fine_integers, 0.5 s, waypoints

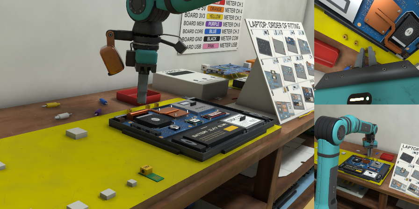R 684 -140 854, -1 0 -100, -50 87 1, 11. Camera 317 675 1086, 36 -90 -27, -91 -39 10
68439,-13976,85449,8113,-30243,-99,1061

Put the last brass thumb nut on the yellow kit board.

68933,-14147,83188,-3343,-31197,-70,16
